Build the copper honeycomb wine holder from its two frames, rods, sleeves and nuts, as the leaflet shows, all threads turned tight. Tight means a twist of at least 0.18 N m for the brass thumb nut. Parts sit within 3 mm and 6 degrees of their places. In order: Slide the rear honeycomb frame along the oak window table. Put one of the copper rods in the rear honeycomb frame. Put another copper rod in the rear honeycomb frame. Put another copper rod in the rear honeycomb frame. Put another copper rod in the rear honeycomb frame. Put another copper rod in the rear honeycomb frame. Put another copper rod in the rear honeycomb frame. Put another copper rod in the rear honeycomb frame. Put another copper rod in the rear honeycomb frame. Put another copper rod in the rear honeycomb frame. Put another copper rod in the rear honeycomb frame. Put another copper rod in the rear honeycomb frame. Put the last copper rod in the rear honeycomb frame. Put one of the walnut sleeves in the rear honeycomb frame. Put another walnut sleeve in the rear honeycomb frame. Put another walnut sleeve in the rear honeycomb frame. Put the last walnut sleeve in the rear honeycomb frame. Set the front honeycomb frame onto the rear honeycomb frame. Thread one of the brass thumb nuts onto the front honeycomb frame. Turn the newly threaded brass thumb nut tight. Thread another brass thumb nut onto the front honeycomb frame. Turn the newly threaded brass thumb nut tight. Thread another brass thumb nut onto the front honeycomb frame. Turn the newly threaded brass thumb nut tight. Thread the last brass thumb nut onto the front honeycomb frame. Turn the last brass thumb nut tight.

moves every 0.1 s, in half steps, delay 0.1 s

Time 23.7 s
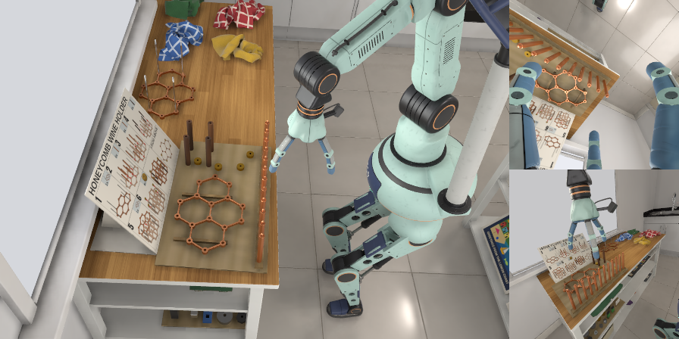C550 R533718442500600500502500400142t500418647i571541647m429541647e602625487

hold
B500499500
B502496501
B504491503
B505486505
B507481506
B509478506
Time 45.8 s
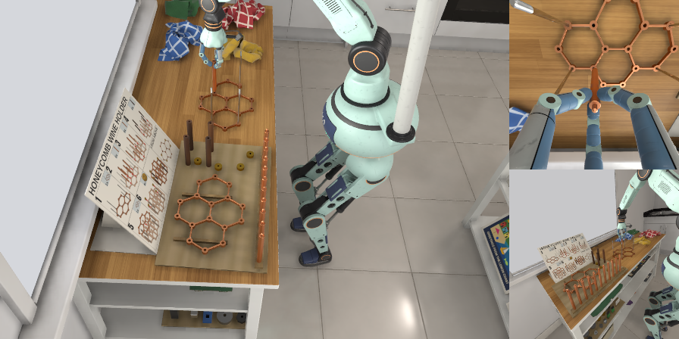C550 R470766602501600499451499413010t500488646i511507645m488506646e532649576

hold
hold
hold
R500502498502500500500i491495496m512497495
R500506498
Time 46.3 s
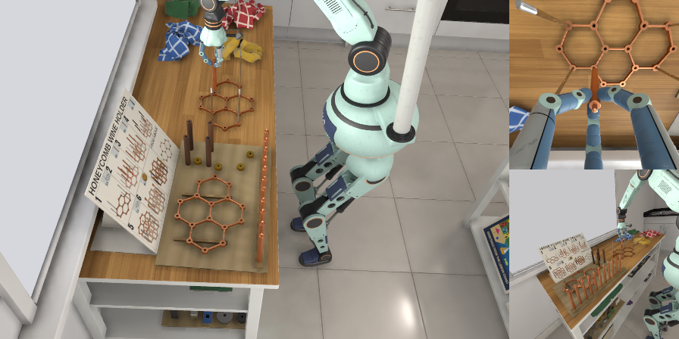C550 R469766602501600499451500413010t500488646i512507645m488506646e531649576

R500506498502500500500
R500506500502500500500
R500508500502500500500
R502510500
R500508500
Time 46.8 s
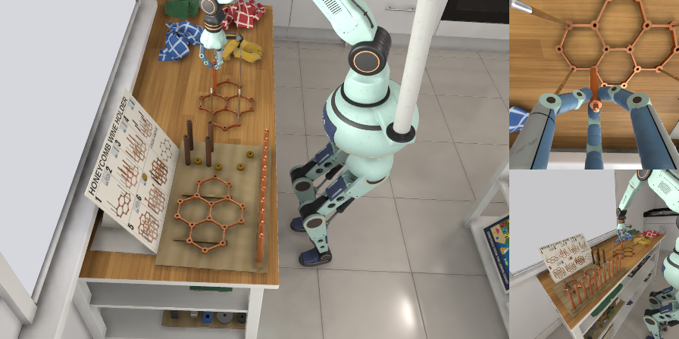C550 R470768602501600501451501413010t500488646i512507646m489507646e531650575

R500508500
R500508500
R500510500
R500512500
R500514500
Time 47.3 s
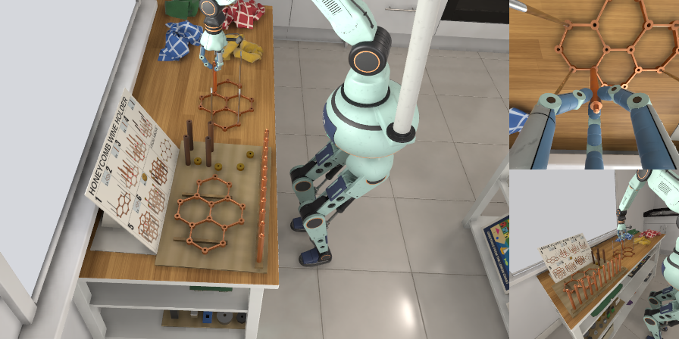C550 R470770602501600501451501413010t500489645i513507646m489507646e530650576

R500516500i489496494m511495494
R500514500
R502510500
hold
hold
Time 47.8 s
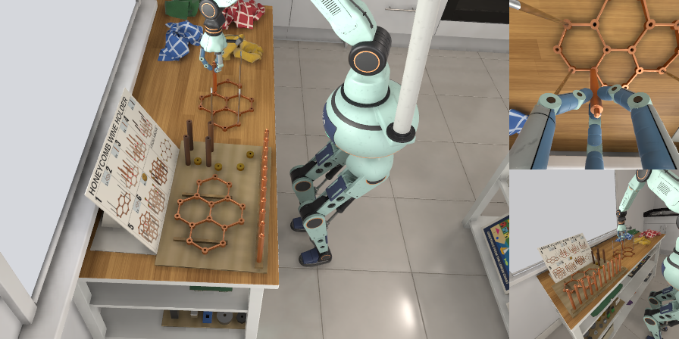C550 R470771602501600501451501413010t500489645i513506645m489507645e530651576

hold
R500496500
R500484500
R500480502
R500482500i488497495m510494495
R500488500
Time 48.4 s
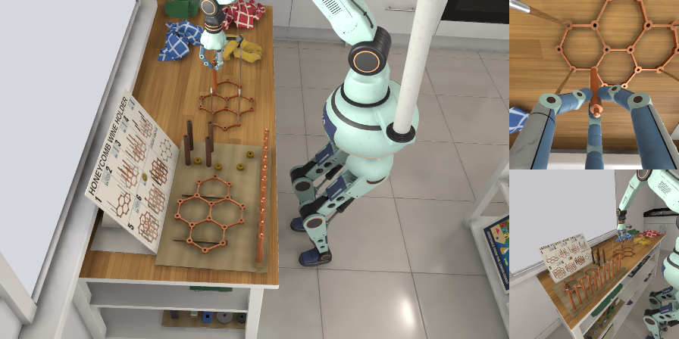C550 R470768602501600501451501413010t500489645i513507645m489507646e531650575

hold
hold
hold
R500504500498500502500
R500508502496500503500
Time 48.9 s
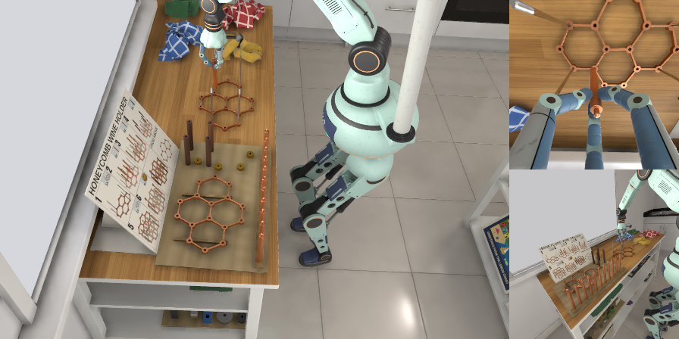C550 R470767602500600500451500413010t500489645i512507646m488507646e531649575

R502510502496500503500
R502508502496500503500
R500508502496500503500
R500508502496500503500
hold
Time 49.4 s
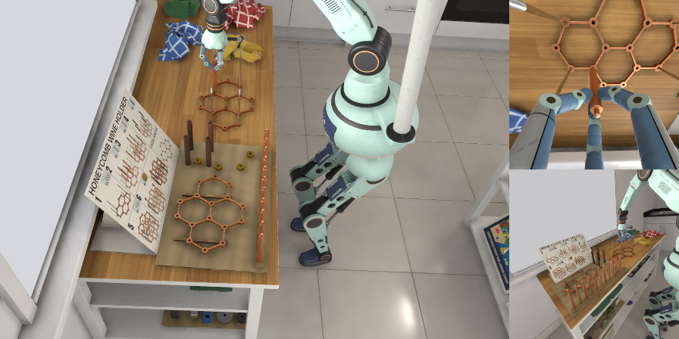C550 R470770602497600496451495413010t500489645i512507646m488507646e531650577

hold
R500500500t500505497i488497494m511495493
hold
hold
R500502500
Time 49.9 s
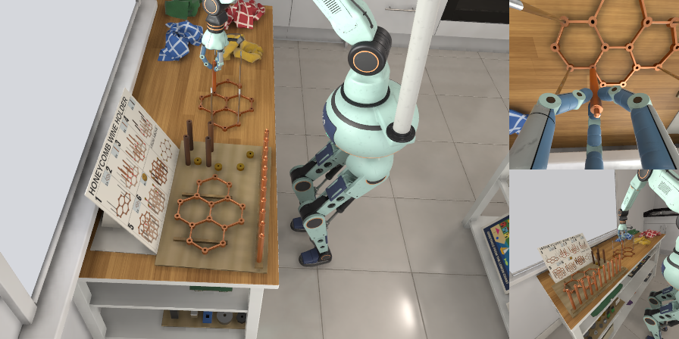C550 R470770602497600496451495413010t500489645i512507646m488507645e531650577

R500506498
R500508498
R500508500
R500510500
R500500500
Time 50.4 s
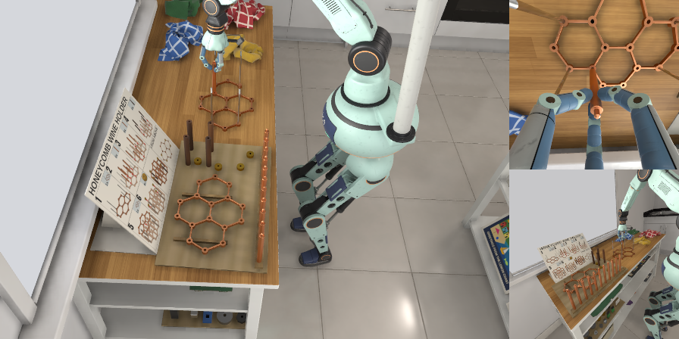C550 R470771602497600496451495413010t500489645i512507645m488507645e530651577

hold
hold
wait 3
R502500500
R504498500
hold
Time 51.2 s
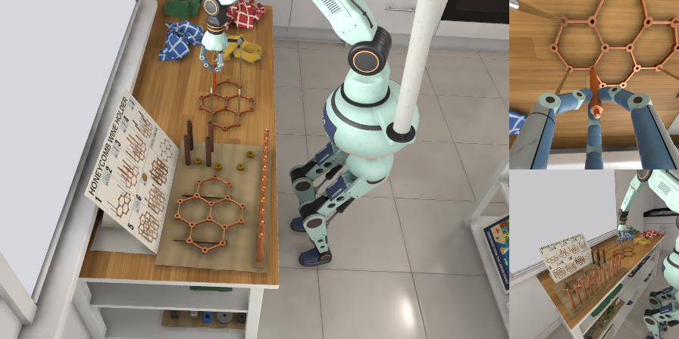C550 R470771602497600496451495413010t500489645i512507645m488507645e531650577

R502500500
hold
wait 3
R500500500
R500502500
R500504500
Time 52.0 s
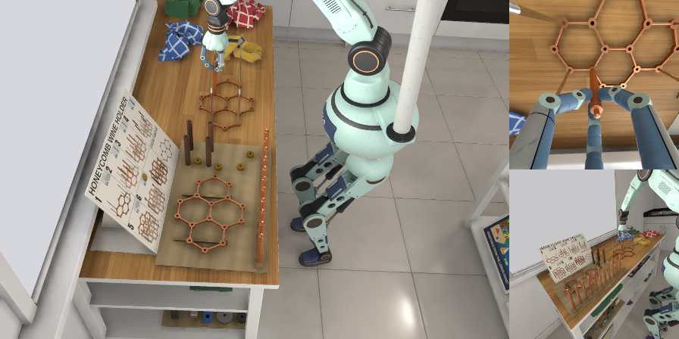C550 R470771602497600496451495413010t500489645i512507645m488507645e531650577

R500504500
R500504500
hold
R500502500
hold
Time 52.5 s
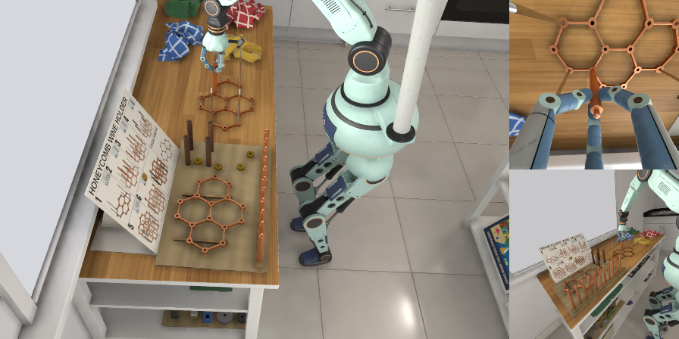C550 R470772602497600496451495413010t500489645i512507645m488507645e530651578

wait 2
R500502500
R500504500t500504499i488496494m512496495
R498506500
R498508500
R498506500
